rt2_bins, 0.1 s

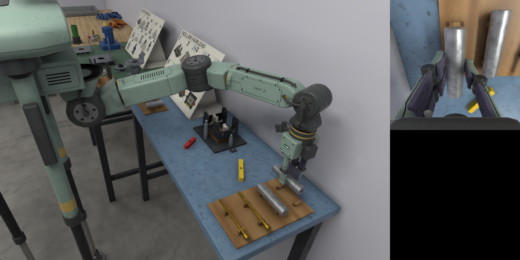R 687 -435 69, 0 0 -100, -100 3 0, 27. Base. Camera 171 -796 603, 40 72 -56, 88 -47 3

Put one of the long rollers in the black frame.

0 129 147 136 128 130 128 217 128 128 128
